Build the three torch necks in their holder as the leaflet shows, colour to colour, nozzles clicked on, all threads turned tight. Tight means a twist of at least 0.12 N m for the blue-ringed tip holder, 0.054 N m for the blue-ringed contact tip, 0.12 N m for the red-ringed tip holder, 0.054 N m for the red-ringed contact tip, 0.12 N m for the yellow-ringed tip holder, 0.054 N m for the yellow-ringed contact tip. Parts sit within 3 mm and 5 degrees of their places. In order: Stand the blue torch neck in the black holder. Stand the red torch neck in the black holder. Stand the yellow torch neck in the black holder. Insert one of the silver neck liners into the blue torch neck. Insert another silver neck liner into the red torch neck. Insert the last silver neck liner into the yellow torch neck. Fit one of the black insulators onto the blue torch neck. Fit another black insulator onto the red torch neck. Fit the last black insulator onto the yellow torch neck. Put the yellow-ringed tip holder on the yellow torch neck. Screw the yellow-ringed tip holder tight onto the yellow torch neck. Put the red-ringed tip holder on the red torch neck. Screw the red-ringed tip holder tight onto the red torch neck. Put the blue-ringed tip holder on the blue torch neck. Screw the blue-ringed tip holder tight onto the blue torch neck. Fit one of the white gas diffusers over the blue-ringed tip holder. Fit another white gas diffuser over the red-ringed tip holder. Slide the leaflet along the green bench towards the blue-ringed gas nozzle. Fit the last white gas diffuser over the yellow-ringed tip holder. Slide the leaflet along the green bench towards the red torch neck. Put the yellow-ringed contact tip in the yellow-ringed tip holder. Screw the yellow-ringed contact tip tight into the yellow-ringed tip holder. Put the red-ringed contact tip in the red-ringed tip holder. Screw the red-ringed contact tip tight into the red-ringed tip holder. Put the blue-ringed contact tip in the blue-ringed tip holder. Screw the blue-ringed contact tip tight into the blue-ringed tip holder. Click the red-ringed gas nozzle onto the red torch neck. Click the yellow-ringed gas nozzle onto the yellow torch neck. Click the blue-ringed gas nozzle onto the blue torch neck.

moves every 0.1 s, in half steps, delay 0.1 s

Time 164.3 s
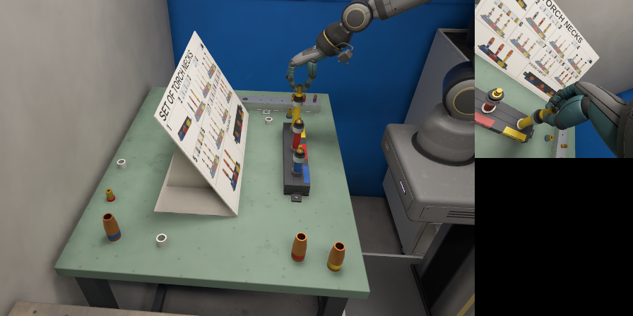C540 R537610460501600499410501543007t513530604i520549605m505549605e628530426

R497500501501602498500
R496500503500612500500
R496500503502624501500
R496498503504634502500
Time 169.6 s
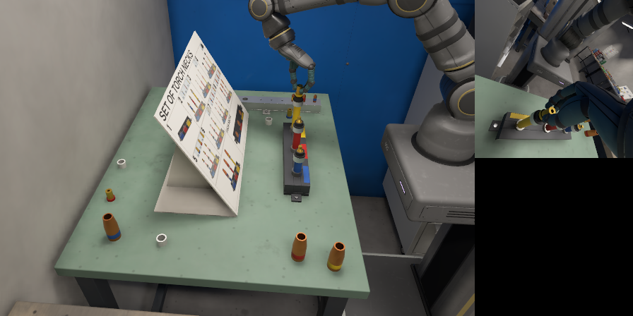C540 R537610460500600500582500442009t513528605i521550605m505549606e583546442

Rt501514496i499495499m500497498
R499500502500510500500t501511497
R499500502500548500500t501509497
R501500503500592500500
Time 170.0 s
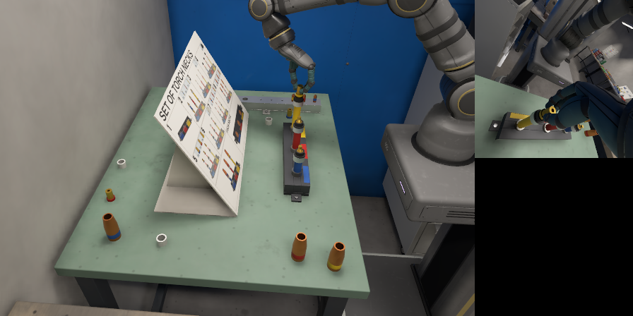C540 R537610460500600500578500437007t513531605i521550606m505550606e583546442

R502500501500624500500
R502500501499636502500
R502500501499640502500t502511497i498495498m500495498
R501500503499640502500t503512496i498494498m500494497
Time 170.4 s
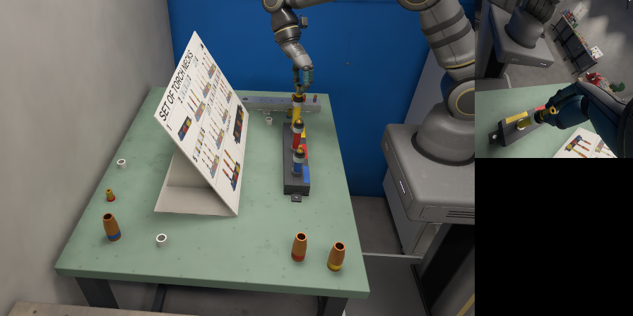C540 R537610460500600500526500404007t512530604i521550605m505550605e591541443

R501500503498642499500
R500500500498640499500
R500500500500640500500
R500500500499640502500
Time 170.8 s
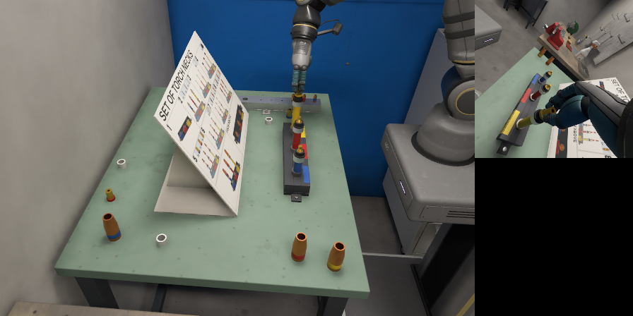C540 R537610460501600500440501420007t512530605i520550605m505550605e606533439

R502500501499640502500
R502500501499636502500
R501500498500622500500
R498500499502608501500
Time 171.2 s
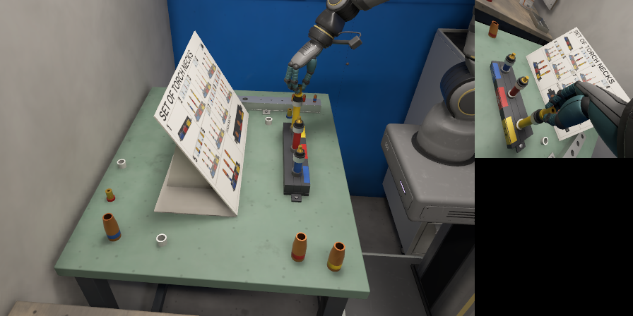C540 R537610460501600499403501477007t512530605i520550605m506550605e624530432

R498498499502598501500
R496498500502592501500
R496498500502590501500
R496500498500592500500
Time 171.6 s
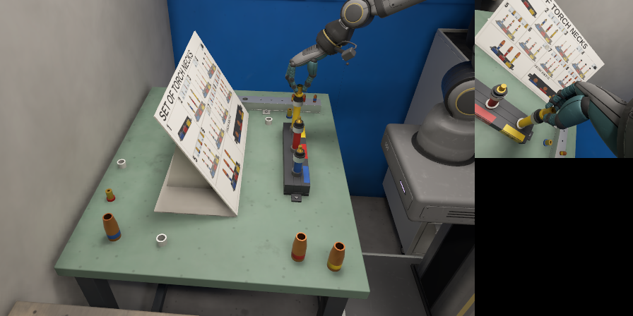C540 R537610460501600500408501538007t512530605i520550605m506550605e628530427

R497500501500600500500e474504463
R497500501500608500500
R496500503502620501500
R496500503502630501500
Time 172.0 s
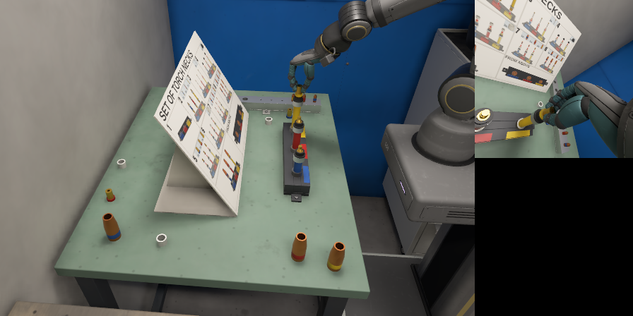C540 R537611459501600499437502578007t512530605i520550605m506550605e623531423

R496498503502638501500
R496498503502640501500
R498500504503642499500
R499502502501640498500
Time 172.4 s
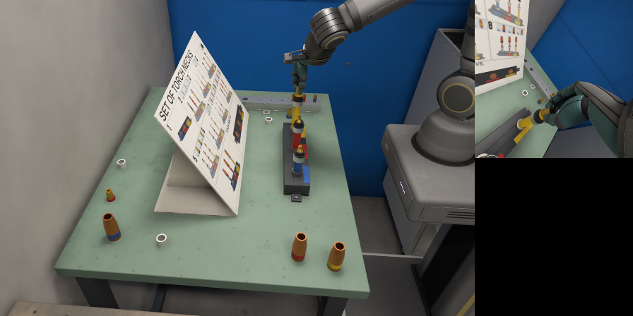C540 R537610460499600499519501598007t512530605i520550606m506550605e607533439

R502502501502614496500
R502502501500570496500
hold
Rt503511497i499494498m499496499
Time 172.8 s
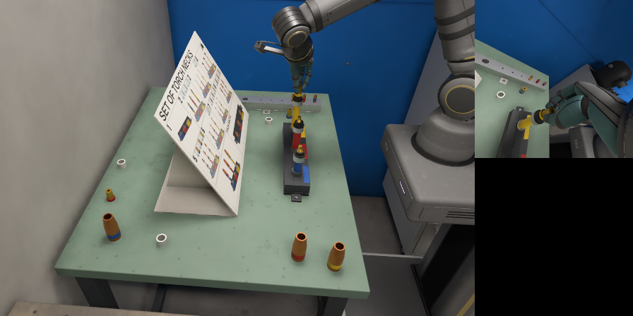C540 R537610460500600500563500578007t512530605i520550606m506550605e596539446

Rt503509498i499495498
R500500500
R500500500500490500500t502506498i499496499m500497499
R500500500500452500500t500502499i500499500m500499500
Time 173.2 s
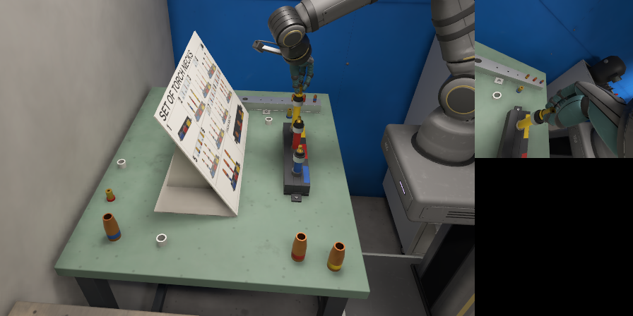C540 R537610460500600500564500577007t513530605i520550605m505550605e596539446

R500500500499410502500t499500500i500501500m500501500
R502498501500378500500t499499500i500501500m500502500
R502498501500364500500t499498500i500502500m500503500
R502500501501360498500t500498500i500502500m500503500
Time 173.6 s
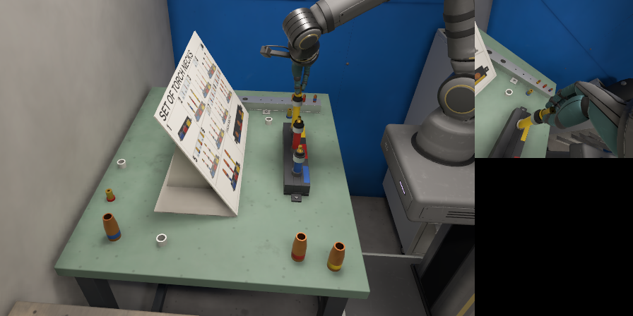C540 R537610460500600499520501598011t513528605i520552606m505551605e609533438

R503500499500362500500t500493500i500505500m500506500
R502500501500368500500t500495500m501504500
R499496502499376502500m501502500
R496494503500386504500i500501500
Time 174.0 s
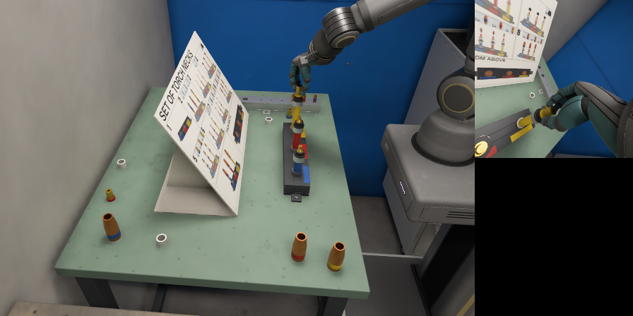C540 R537611459502600499446502584021t513523605i520556606m505557605e624531423

R495494504500398504500
R497496505500406504500
R500500504501408503500
R500502504500406500500
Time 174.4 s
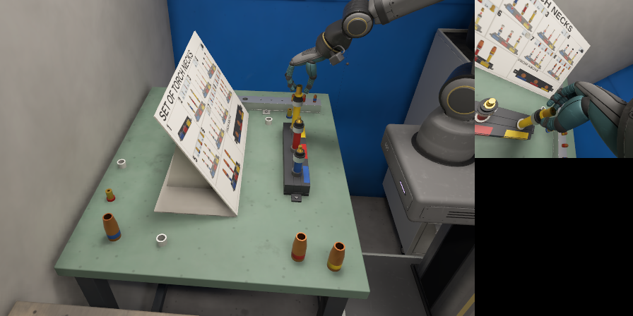C540 R537610459501600499408501540021t512522605i520557606m506556605e628530427

R499500502500404500500
R496498503500392500500
R496498503499378502500
R496498503499366502500
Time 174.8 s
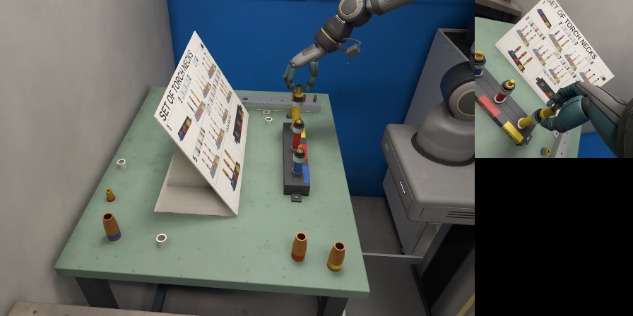C540 R537610460502600500401502484021t512522605i520557606m506556605e622530433

R496498503499362502500
R497500501499360502500
R499500502499360502500
R499502502498358499500
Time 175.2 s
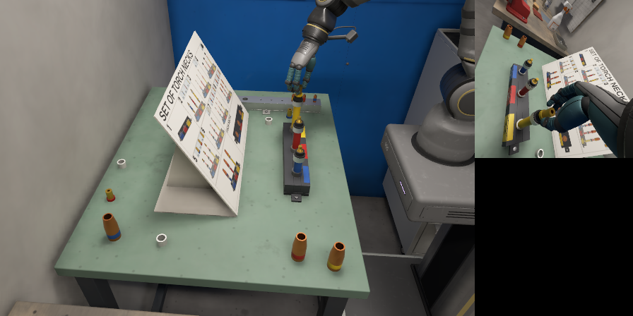C540 R537610460500600501450501414021t512522605i520557606m506556605e604534439

R499500502498360499500
R500500500498360499500
R500500500498360499500
R500500500500360500500
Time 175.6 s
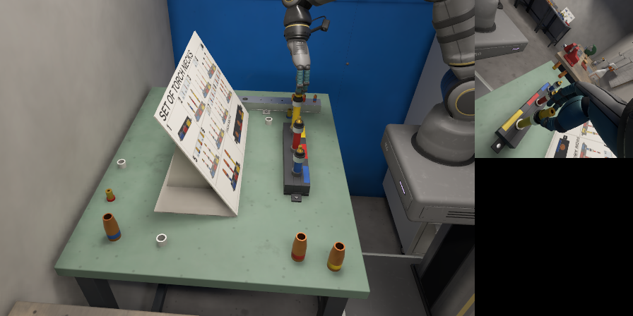C540 R537610460500600500518500402021t512522605i520557606m506556605e590542444

R497500501501362498500
R497500501501394498500
R498500499501436498500
R500500500
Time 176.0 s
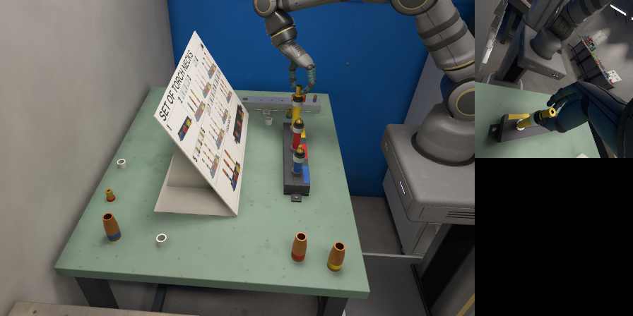C540 R537610460500600500580500440021t512522605i520557606m506556605e583547443

hold
hold
Rt500503500i500498500m500498500
Rt500507500i500494500m500495500
Ri500494500m500495500
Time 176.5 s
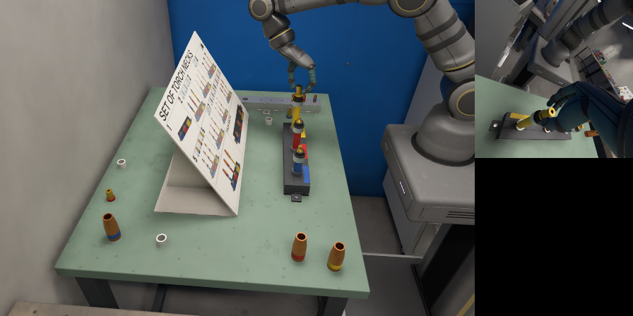C540 R537610460500600500582500443019t513524605i520556606m506555605e583547443

Rt500507500i500493500m500494500
Rt500507500i500493500m500494500
Rt500503499i499498499m500499499
Rt501507497i499497498m500498498
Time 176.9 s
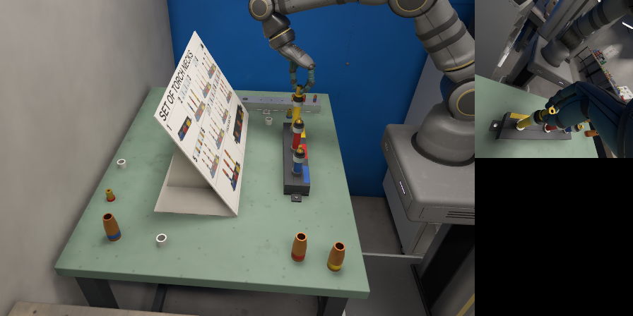C540 R537610460500600500582500443009t512528606i521549606m506550606e583547443

Rt501512496i498496498m499497498
R500500500500502500500t501514495i499494498m499495498
R502500501500532500500t501512496
R502500501500576500500
